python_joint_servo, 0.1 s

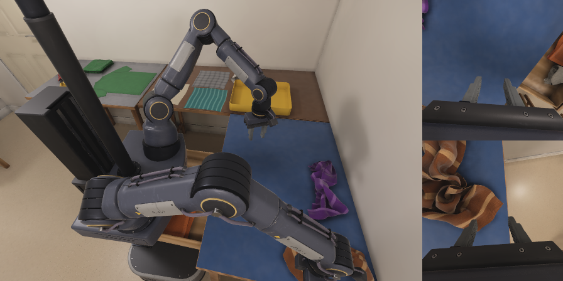R joints -8 63 -26 66 5 52 -1, 607 -237 866, 0 2 -100, -11 -99 -2, 60. L joints 27 36 39 103 -48 61 -33, 461 220 981, 0 -1 -100, -93 -37 0, 43. Torso joints 575. Base. Camera 382 -400 1589, -13 68 -72, 99 14 -5
right.servo_j([-0.135, 1.105, -0.450, 1.144, 0.092, 0.911, -0.016])
right.gripper.move(0.060)
left.servo_j([0.476, 0.621, 0.678, 1.793, -0.845, 1.072, -0.576])
left.gripper.move(0.043)
torso.move(0.575)
base.move(0.000, 0.000, 0.000)

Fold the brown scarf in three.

right.servo_j([-0.072, 1.080, -0.403, 1.149, 0.127, 0.900, -0.074])
right.gripper.move(0.065)
